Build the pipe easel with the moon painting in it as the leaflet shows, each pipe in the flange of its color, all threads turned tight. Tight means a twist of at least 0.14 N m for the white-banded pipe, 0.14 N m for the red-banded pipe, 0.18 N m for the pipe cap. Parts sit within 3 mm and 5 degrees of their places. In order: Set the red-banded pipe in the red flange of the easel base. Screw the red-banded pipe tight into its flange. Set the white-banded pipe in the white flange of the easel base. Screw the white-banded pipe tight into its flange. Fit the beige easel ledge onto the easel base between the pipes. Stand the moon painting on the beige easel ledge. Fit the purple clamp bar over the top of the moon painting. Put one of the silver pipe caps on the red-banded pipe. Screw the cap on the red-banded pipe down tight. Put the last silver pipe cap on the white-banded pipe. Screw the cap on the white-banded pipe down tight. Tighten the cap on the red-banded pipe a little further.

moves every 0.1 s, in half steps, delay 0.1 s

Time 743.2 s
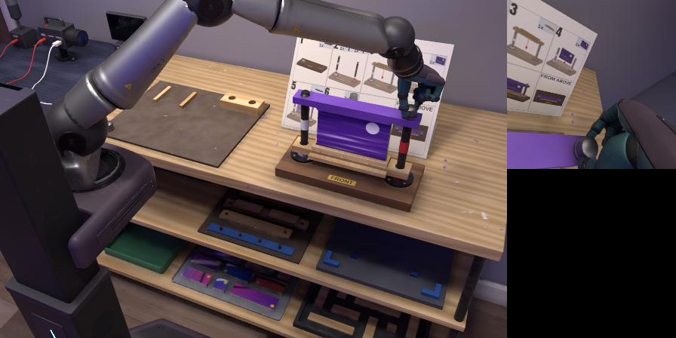C539 R583655487500600500581500559014t513526625i516565625m507545569r490542562l478541555e479576454

Rt498498500i502504500
Rt491500500i508501500
R497500497t486504500i514496500
Rt485508500i515492500
Rt491509500i509492500
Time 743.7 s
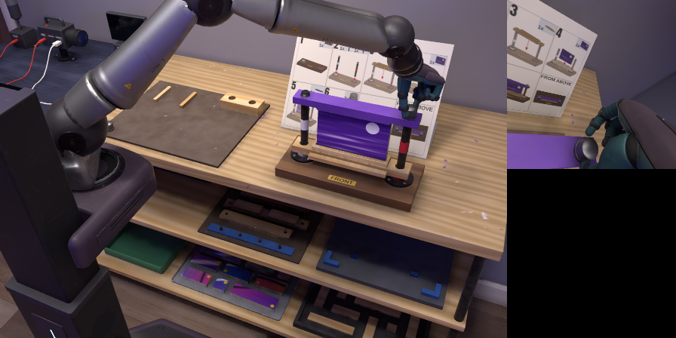C539 R583655488500600500581500559018t506524624i523569625m507545569r490542562l478541555e479576454

Rt500511500i500490499
Rt509514499i494487497
Rt511514499i492486496
Rt512509500i494491497
Rt513508499
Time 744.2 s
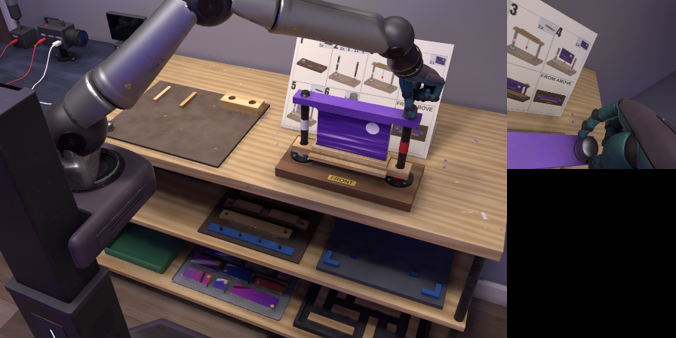C539 R583655487500600500581500559003t499534625i530559625m507545569r490542562l478541555e479575454

Rt513509498i494492496
Rt513510497i493491496
Rt513511497i493491496
Rt513512497i493490496
Rt513514496
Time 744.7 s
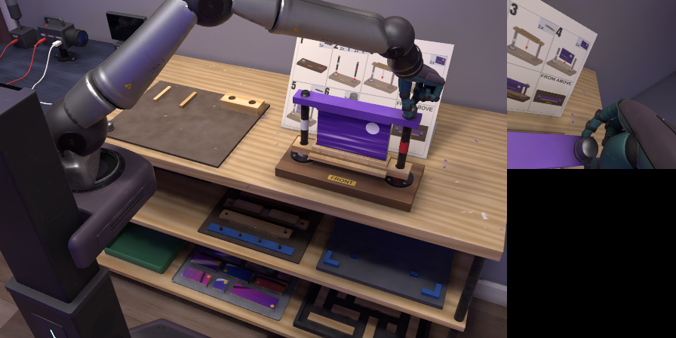C539 R583655487500600500581500559010t506529625i523563625m507545569r490542562l478541555e479576454

Ri496488496
hold
Rt502499500i497502500
Rt501496500i499505500
Rt500496500i500505500
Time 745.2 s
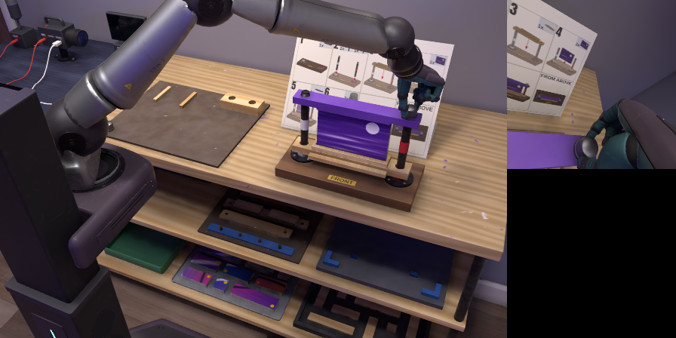C539 R583655487500600500581500559014t514526625i516566625m507545569r490542562l478541555e479575454

Rt495498499i506503499
Rt488502500i512498500
Rt484507500i515494500
Rt487509500i511492500
Rt497510499i504491499
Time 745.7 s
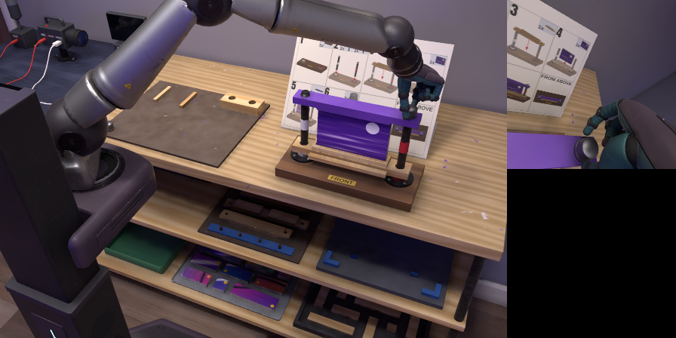C539 R583655487500600500581500559016t503525625i527568625m507545569r490542562l478541555e479575454

Rt506513499i496488498
Rt511514498i492486496
Rt513509500i494490497
Ri494491497
Rt513509499
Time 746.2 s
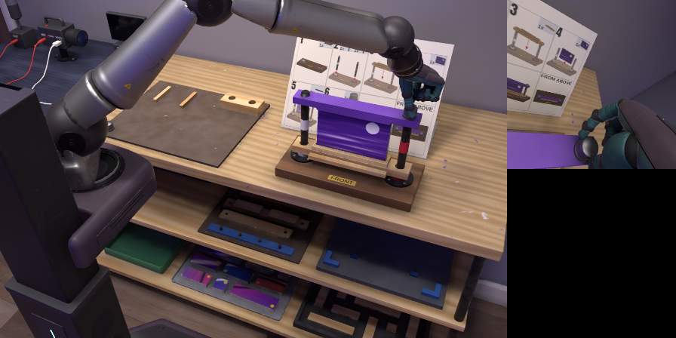C539 R583655487500600500581500559004t500533625i529559625m507545569r490542562l478541555e479575454

Rt513510498i493491496
Rt514511497i493491496
Rt514511496i493490495
Rt514513496i494489495
Rt513514496i495488496
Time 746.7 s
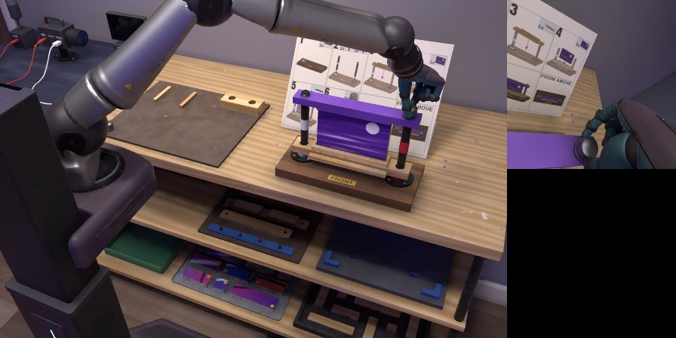C539 R583655487500600500581500559011t506528625i523563625m507545569r490542562l478541555e479575454

Ri496487496
Rt504500500i496501500
Rt502497500i498504500
Rt501496499i500505499
Rt497498499i504503499
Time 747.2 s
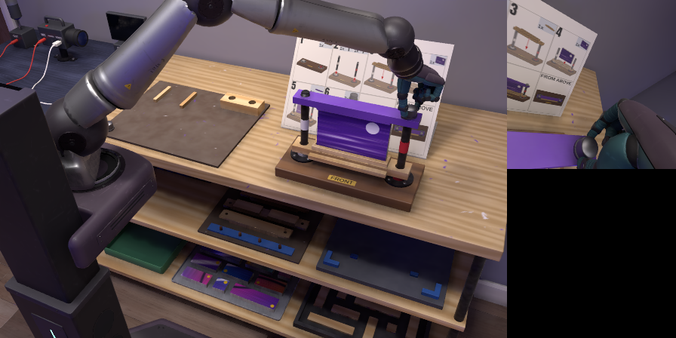C539 R583655487500600500581500559016t514525625i515567625m507545569r490542562l478541555e479575454

Rt490501500i510500500
Rt484505500i514495500
Rt485508500i514492500
Rt493509500i507492500
Rt503511500i499490499
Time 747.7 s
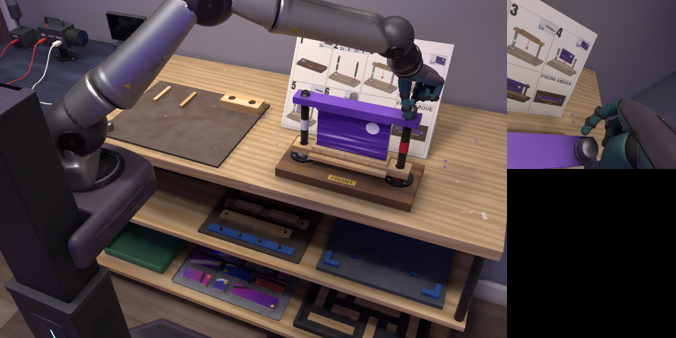C539 R583655487500600500581500559013t500527625i530566625m507545569r490542562l478541555e479575454

Rt510514499i493487497
Rt511514498i492487496
Rt512509499i494491497
Rt513508499i494491497
Rt514509498i494491496
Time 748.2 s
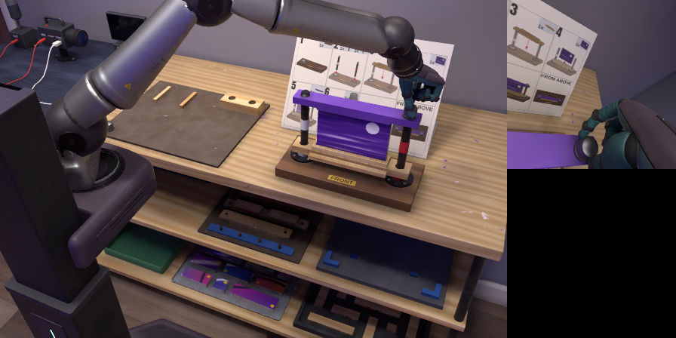C539 R583655487500600500581500559004t500533625i529559625m507545569r490542562l478541555e479576454

Ri493491496
Rt513512497i493491496
Rt513513496i493490495
Rt513514496i494489496
Rt512515496i496488496
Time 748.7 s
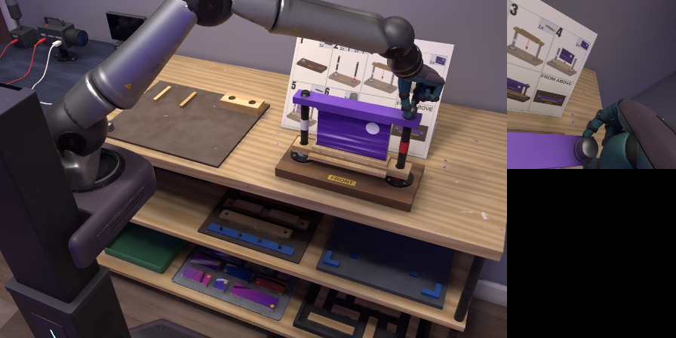C539 R583655487500600500581500559011t507528625i521564625m507545569r490542562l478541555e479575454

hold
Rt503499499i498503500
Rt501496499i499505500
Rt499496500i501505500
Rt493499500i507502500
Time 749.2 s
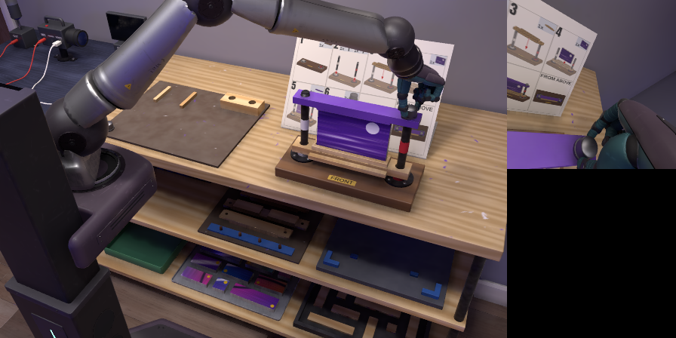C539 R583655487500600500581500559017t514525625i515568625m507545569r490542562l478541555e479575454

R499500497t487503500i513497500
Rt484508500i515493500
Rt489509500i510492500
Rt498510500i502491499
Rt508513499i495488497
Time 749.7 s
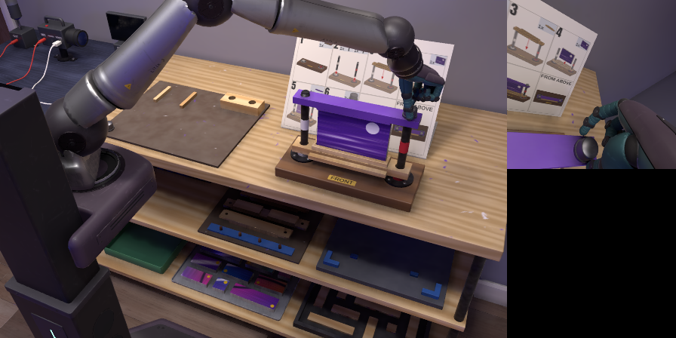C539 R583655487500600500581500559011t498528625i531564625m507545569r490542562l478541555e479576454

Rt512514499i493486496
Rt513509499i494490497
Ri494491497
Rt513508498i493491496
Rt513510498i493491496
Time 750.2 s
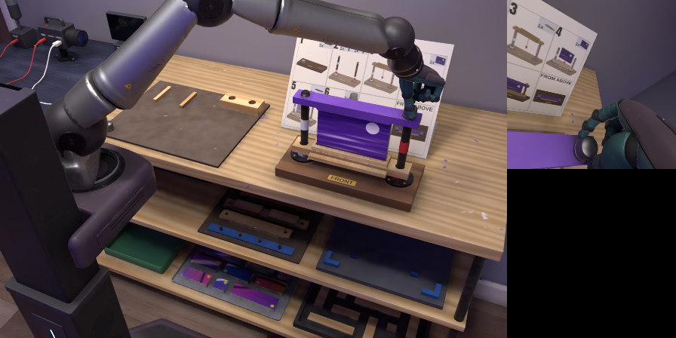C539 R583655487500600500581500559005t501532625i529560625m507545569r490542562l478541555e480576454

Rt513511497i493491495
Rt514512497i494490496
Rt513513496i494489496
Rt512514496
R496496501i497488496
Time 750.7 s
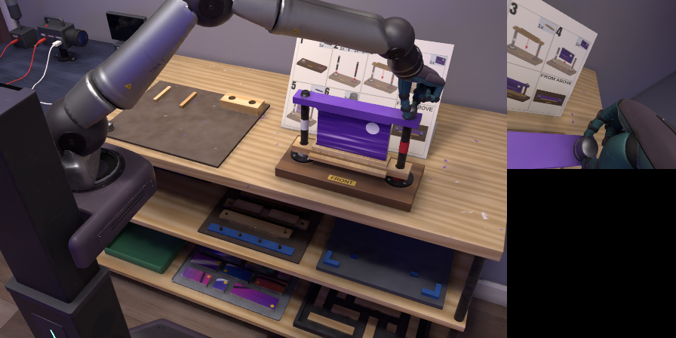C539 R583656487500600500581500559012t509527625i520564625m507545569r490542562l478541555e479576454

Rt504500500i498502500
Rt502497499i498505500
Rt501496499i500505500
Rt496498500i505503500
Rt489501500i511499500
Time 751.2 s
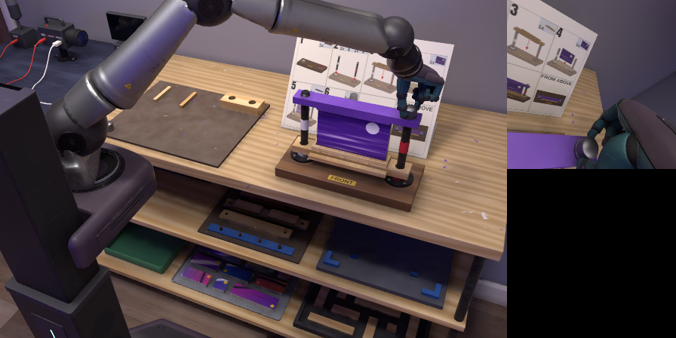C539 R582655488500600500581500559018t515524625i515569625m507545569r490542562l478541555e479575454

Rt484506500i514495500
Rt486508500i513492500
Rt494510500i505491499
Rt505512499i498489498
Rt511515498i493487496
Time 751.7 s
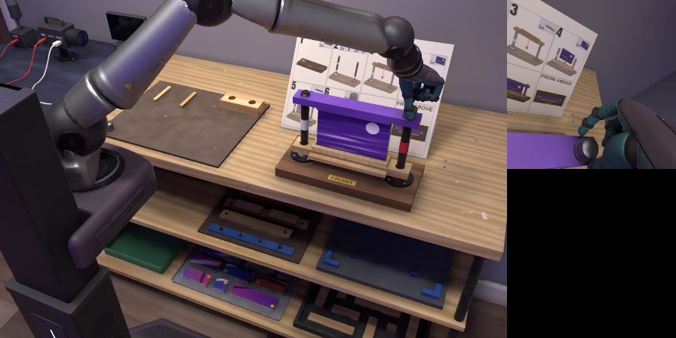C539 R583655487500600500581500559009t497529625i532562625m507545569r490542562l478541555e479576454

Rt513510499i493490497
Ri494491497
hold
Rt511510499i495491497
Rt511510498
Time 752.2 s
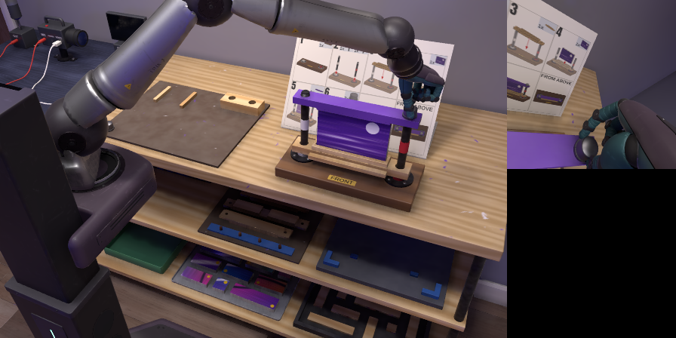C539 R583655487500600500581500559006t502531625i528560625m507545569r490542562l478541555e479576454

Rt512511498i495491496
Ri495491496
hold
Rt510512497i496490496
Rt507514497i497488496
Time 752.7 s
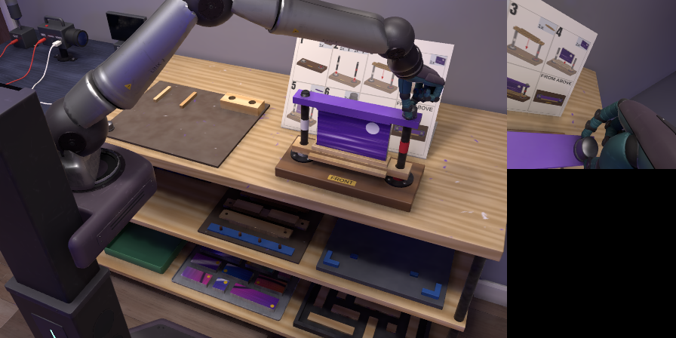C539 R583656487500600500581500559009t505529625i524562625m507545569r490542562l478541555e479576454

Rt504509498i499494498
Rt499500499i502502499
Rt498497500i503505500
Rt500496500i500505500
Rt505496500i496505500
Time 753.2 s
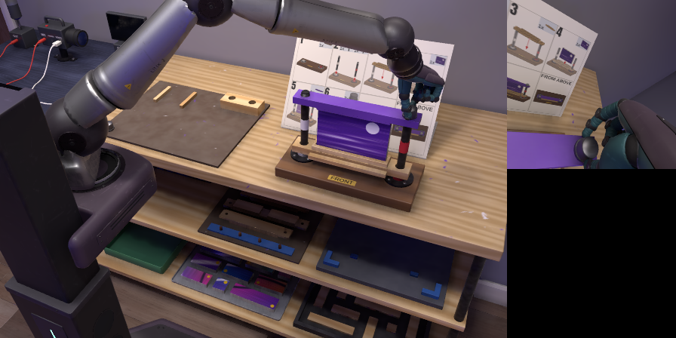C539 R583656487500600500581500559012t504527624i525565624m507545569r490542562l478541555e479576454

Rt509497500i492504500
Rt510498500i491503500
Rt499500500i501500500
Rt502500500i498500501m500499504r500500502l500500501
Rt502500500i497500501l501498503
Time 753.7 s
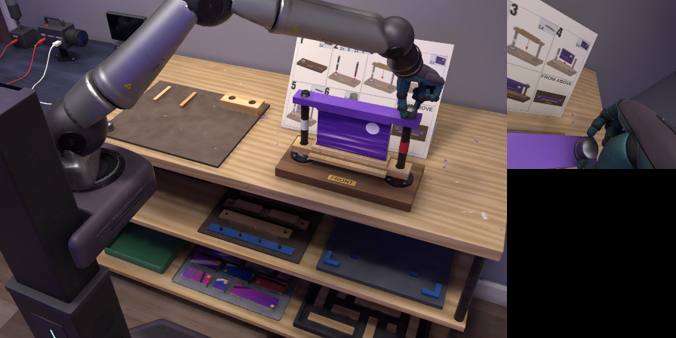C539 R583655488500600500581500559020t513523625i517571625m507545569r490542562l478541555e479576454

Rt504497500i496503501m500499504l500499502
R496482499t502495500i498505500r500499501l500500502
R496462499r500499501l500500502
R475444507l501500501
R441440519r500499501
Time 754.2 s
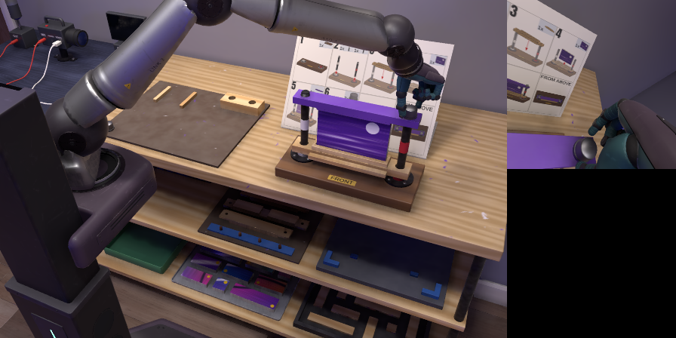C539 R583654487500600500581500559025t514519625i515575626m507544574r490541564l478540559e479575454

R405454533r500499501l501499500
R382474542
R370492546
R365500547499500502500
R363504548
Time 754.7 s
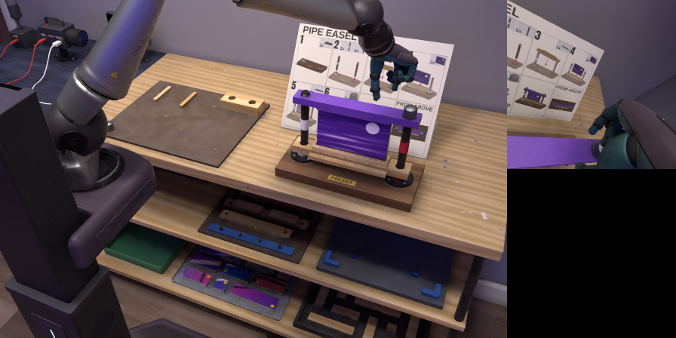C539 R566646493501600500581499559026t514518625i515576626m507544574r490540566l479539559e465562456

R361504548
R361504548
R363504548
R363504546
R363504546
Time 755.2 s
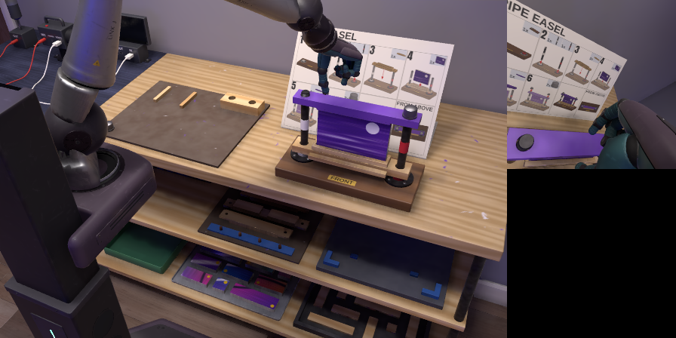C539 R539647504500600500581500559026t514518625i515576626m507544574r490540566l479539559e447552457

R363506546
R363508546
R365514547
R365520547
R368528546
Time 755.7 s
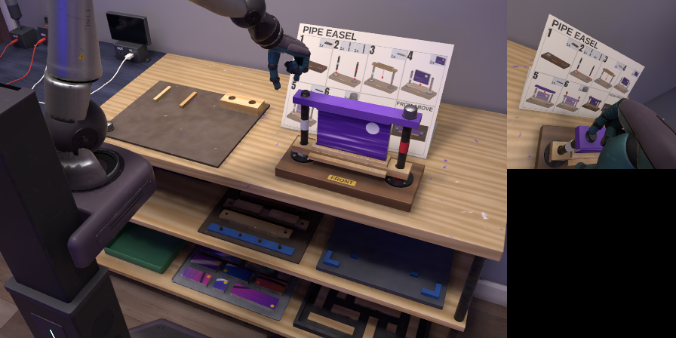C539 R512649513500600500581500559026t514518625i515576626m507544574r490540566l479539559e430546458

R372534545
R375540544
R375542544e453500516
R375542544e453500521
R379540543e452504526
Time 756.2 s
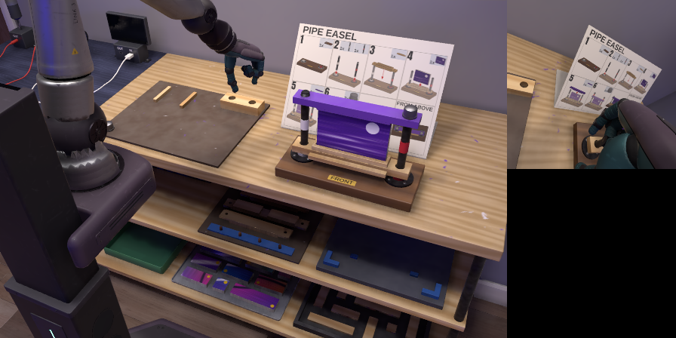C539 R487656522500600500581500559026t514518625i515576626m507544574r490540566l479539559e418545460

R381540544e443506534
R379542543
R375542544
R370542544
R370542544
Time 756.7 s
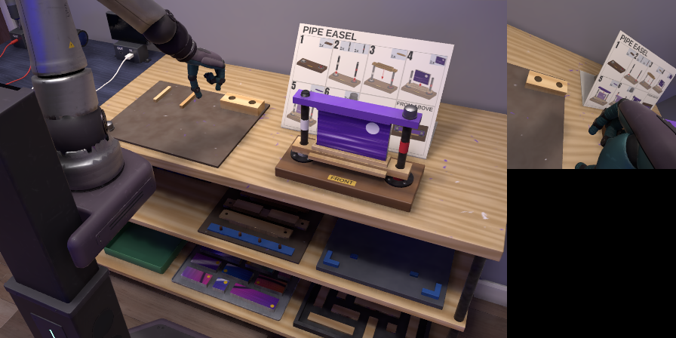C539 R463664531500600500581500559026t515518625i515576626m507544574r490540566l479539559e406546467

R370544544
R372544545
R372544545
R372544545
R373544543
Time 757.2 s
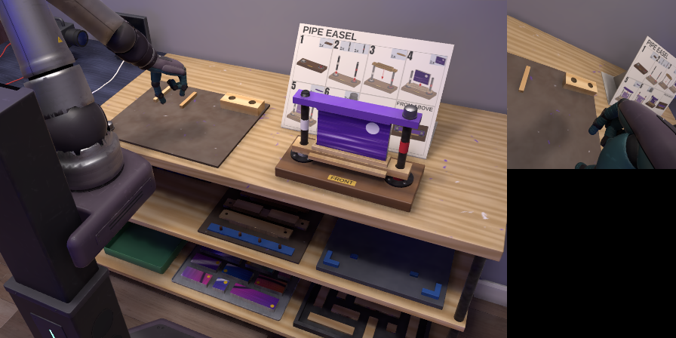C539 R437673541500600500581500559026t515518625i515576626m507544574r490540566l479539559e388553475

R373544543
R373544543e438540524
R372544545e442542523
R372544545e446544525
R372546545
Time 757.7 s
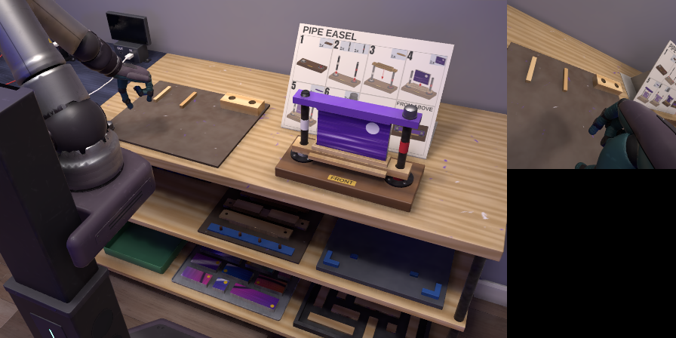C539 R412682550500600500581500559026t515518625i515576626m507544574r490540566l479539559e373561480

R371544543
R380542541
R397536534
R425526524
R456514513
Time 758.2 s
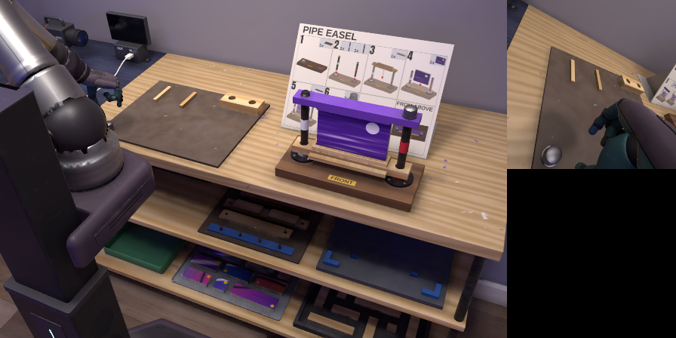C539 R388690559500600500581500559026t515518625i515576626m507544574r490540566l479539559e363571484

hold
hold
hold
R501500498
hold
R503506499
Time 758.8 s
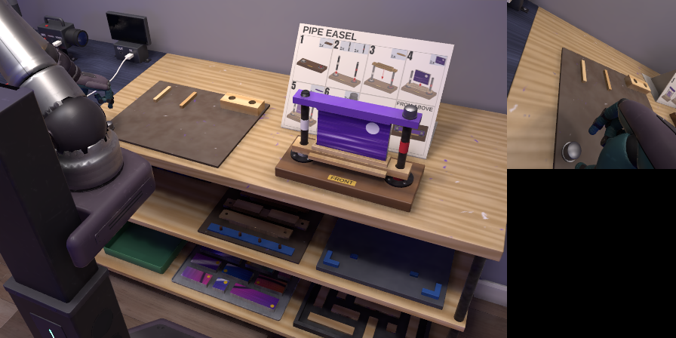C539 R382693561500600500581500559026t515518625i515576626m507544574r490540566l479539559e361573485

R506514500
R510530501
R512542502
R510552501
R506556500
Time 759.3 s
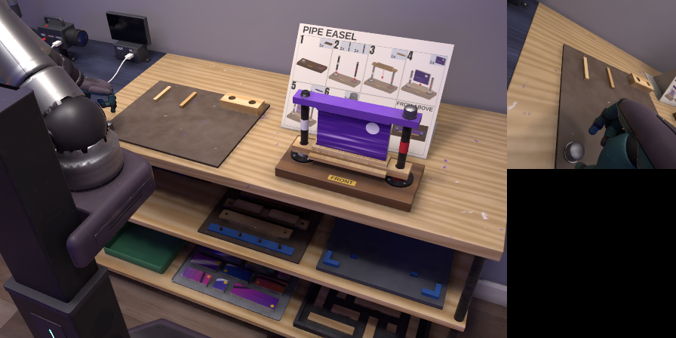C539 R383697562500600500581500559026t515518625i515576626m507544574r490540566l479539559e359576487

R503552499
R503542499
R501526498
hold
R501504498
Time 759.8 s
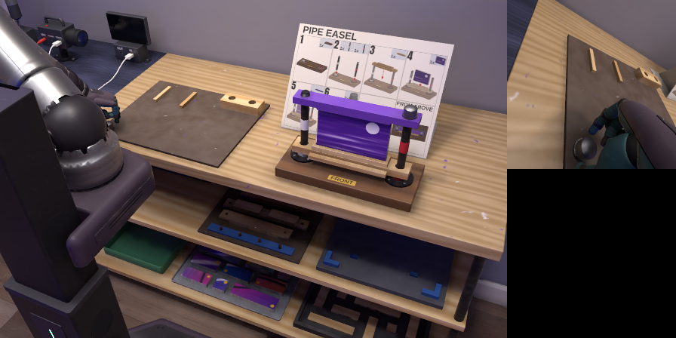C539 R383706562500600500581500559026t515518625i515576626m507544574r490540566l479539559e355583491

hold
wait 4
R505498497
hold
hold
hold
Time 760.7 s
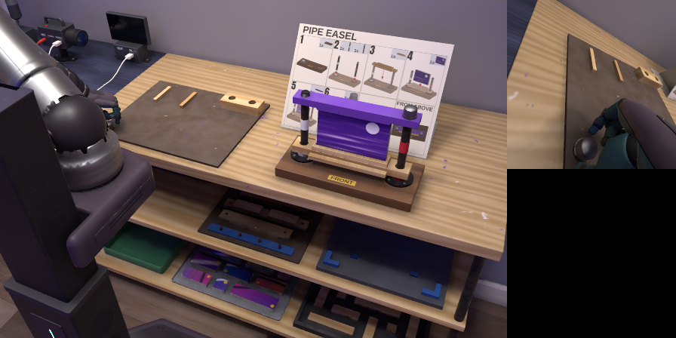C539 R384707562500600500581500559026t515518625i515576626m507544574r490540566l479539559e355584491

hold
Rt501511500i500490500
Rt500513500i500487500
Rt500513500i500487500
Rt500505499i500495499
Rt501508497i502491497m500500498r500500498l500501498
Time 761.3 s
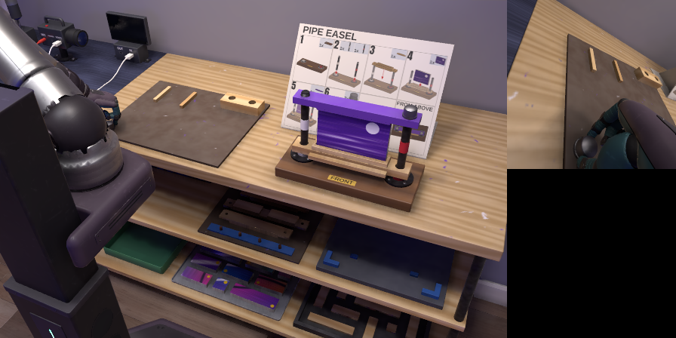C539 R384707562500600500581500559013t515527626i515567627m507544574r490540566l479539559e355584491

R501500496t501513495i502487495m500500497r500500497l500500497
hold
Rt501515496i501487496m500500497r500500497l501500497
Ri502487497m500500497r500500497
Rm500500497l501501498
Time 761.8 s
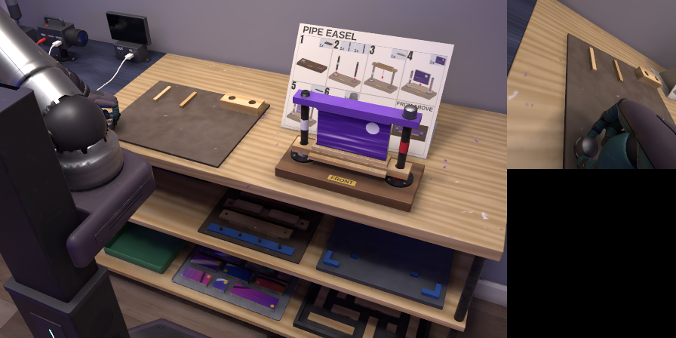C539 R384707562500600500581500559012t515527624i515566625m507544570r490540562l479539556e355584491

Rm500500497r500500497l500500498
hold
R501496498i502486496m500500497r500501497l500500498
R501480498
R503458497m500500497l500501499
R526436490500498500500r499501499l500501499
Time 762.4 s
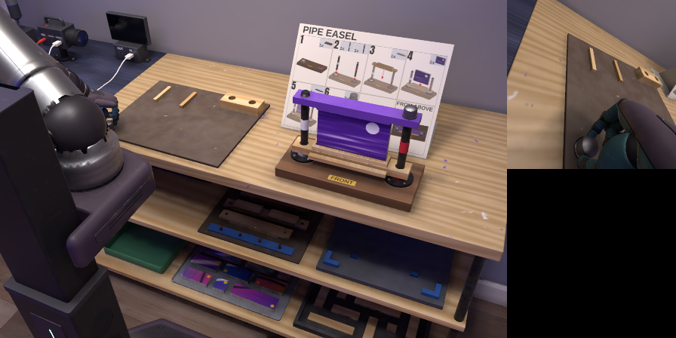C539 R384706562500600500581500559012t515528624i515567625m507544566r491541558l479540552e355584491

R555422480500496500500
R588424469500494500500m500501499r499501499l500501499
R611432462500494500500e558432477
R623444457500492500500e559440481
R628450455500492500500r500502499l500501500e558446483
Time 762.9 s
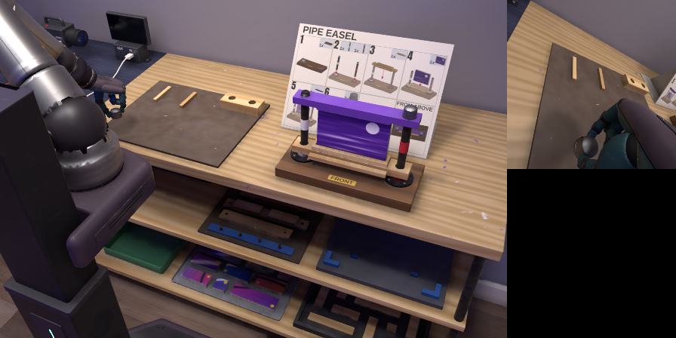C539 R395693559500600500579500561013t515528624i515567625m507545563r490542556l478541551e363572486

R630452454500492500500e558452483
R630452454500492500500e562454484
R630452454500492500500e566456485
R630452454500492500500e572456485
R630452454500492500500e578456485
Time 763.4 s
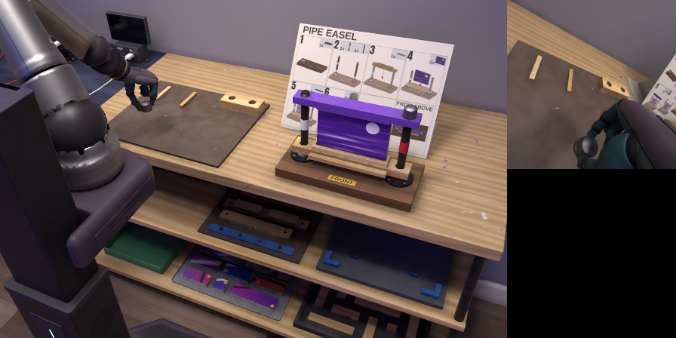C539 R420683550500600500576500565013t515528624i515567625m507545563r490543556l478542551e376562483

R630452454501492498500e588456480
R630452454501494498500e600456475
R628452453501494498500e612456466
R621454457502494501500e614460459
R609460461502494501500e612466452
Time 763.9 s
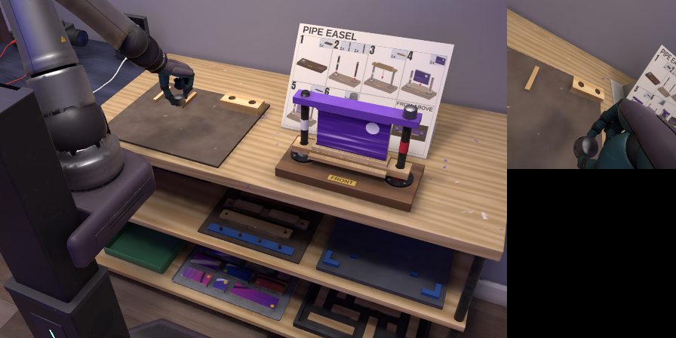C539 R446674542500600500572500569013t515528624i515567625m507545563r490543556l478542551e394553479

R597462466500494500500e605472448
R587466471500494500500e595478446
R578468473500494500500
R574470473
R572470473501496498500t502513497
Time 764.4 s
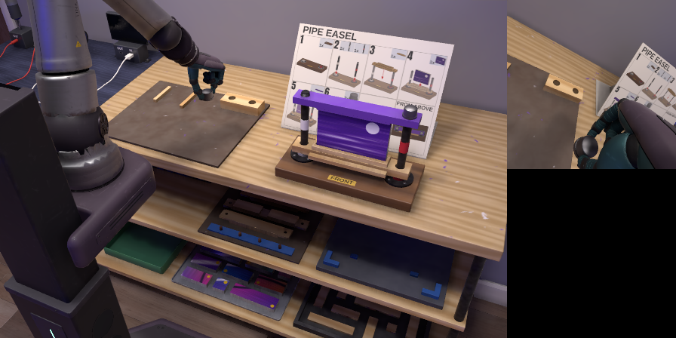C539 R465667535499600500569501572013t515528624i515567625m507545563r490543556l478542551e415547469

R572470473501496498500
R572472473501496498500
R571472475502496501500e555500454
R576472472502496501500e553502454
R588466469500494500500e553504452
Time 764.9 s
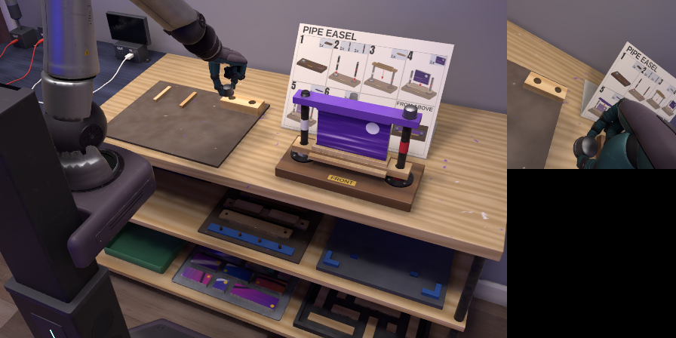C539 R479662531500600500567500574013t516528624i515566625m507545563r490543556l478542551e427546459

R600462465500494500500e557508447
R613458461500492500500e563512442
R623458457502492501500
R630460454503492499500
R630464454501492498500
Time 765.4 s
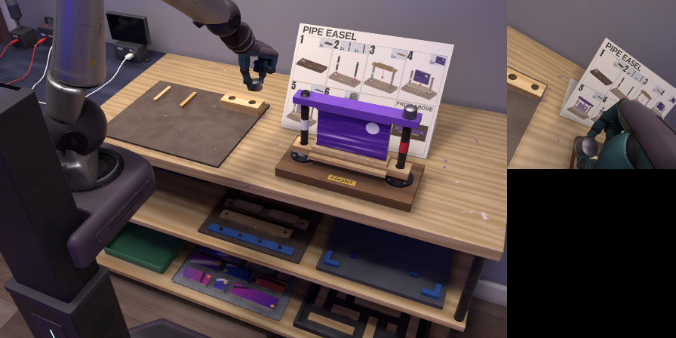C539 R499655524499600500564501577013t516528624i515566625m507545563r490543556l478542551e439548449

R622474455501492498500
R605482460500492500500
R584490468
R562492478
R536494486
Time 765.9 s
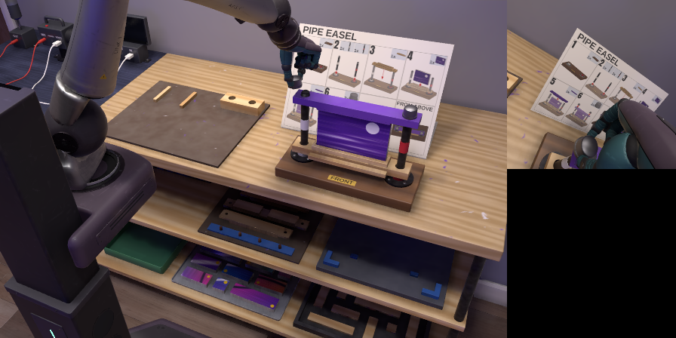C539 R522650517500600500560500580013t516528624i515566625m507545563r490543556l478542551e453553440

R518496491
hold
hold
hold
R498498499
hold
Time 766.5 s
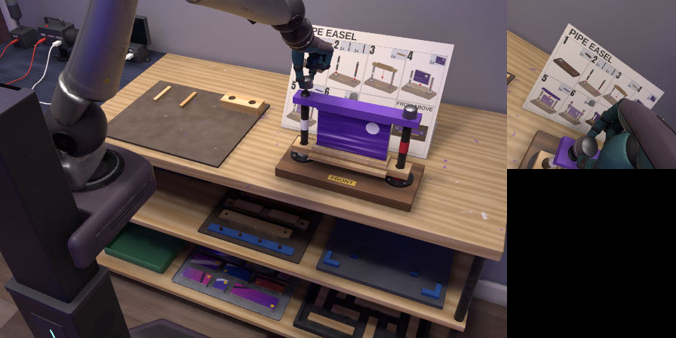C539 R527650515500600500559500580013t516528624i515566625m507545563r490543556l478542551e456555439

R496498501
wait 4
R496500499
R496504499
R497506497
R497508497
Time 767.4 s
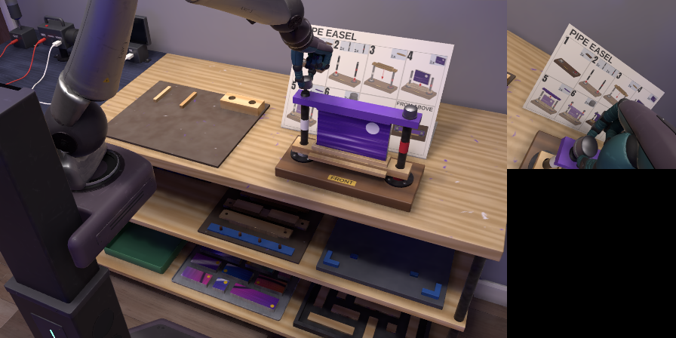C539 R527650515500600500559500580013t516528624i515566625m507545563r490543556l478542551e456555439

R497510497
R497510497t500514496
R497510497
R499508497
R499508497
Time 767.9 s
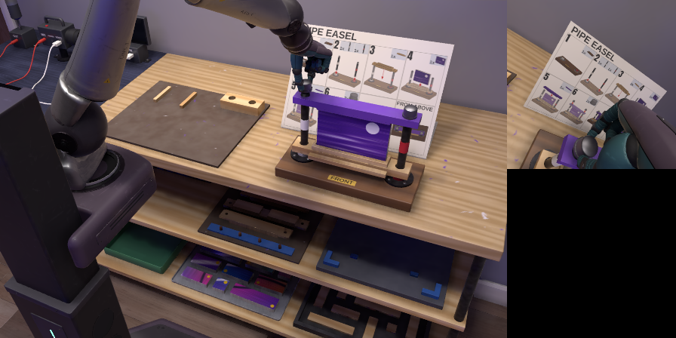C539 R526652515500600500559500580013t515528624i515566625m507545563r490543556l478542551e456555439

R498510499
R496510499
R498510499
R498498499
hold
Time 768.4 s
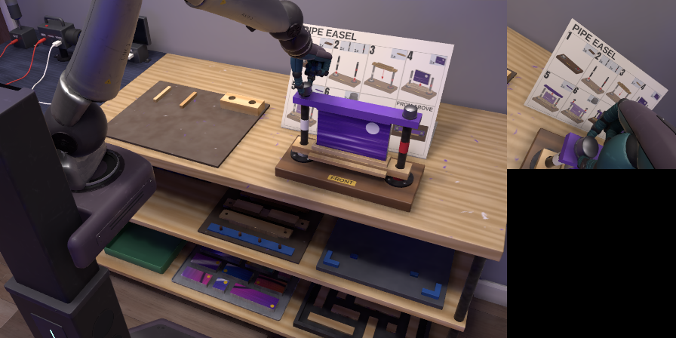C539 R526654515500600500559500580013t514527624i515566625m507545563r490543556l478542551e457556439

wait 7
Rt501507498i501494498m500500501r500500501l500500501
Rt500496500i500504500m500500502r500499502
Rt498496500i502505500m500500503l500499502
Rt492498500i507503500m500500503r500499502l501499502
Rt486503500i513498500r500500502l501499502
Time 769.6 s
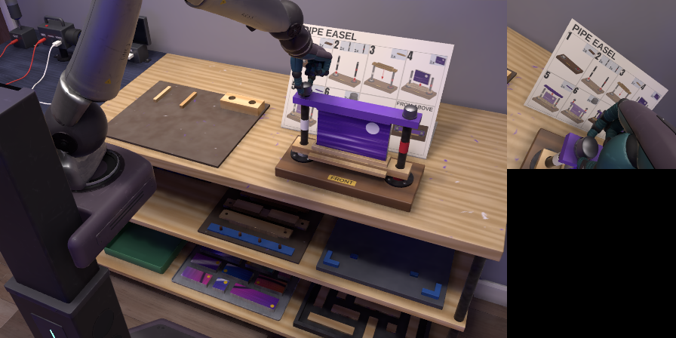C539 R526654515500600500559500580017t514524624i516569625m507545565r490543557l478542552e457556439

Rt485507500i515493500m500500502r500500502
Rt489509500i510491500l500500501
Rt499510500i502490499m500500502r500500501l500500501
Rt507513499i494488497r500500501l500500501
Rt512514498i492486496
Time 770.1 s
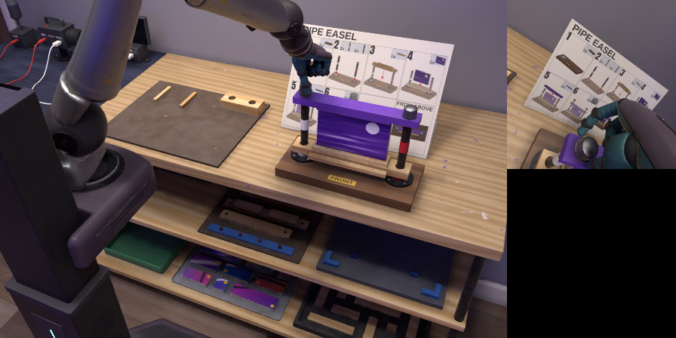C539 R526654515500600500559500580006t497532624i532561625m507545568r490542560l478541554e457556439

Rt513508499i494490497
Ri494491497r500500501
Rt512508499i493491496m500500501l501500501
Rt513509498i493491496
Rt514511497i493490496
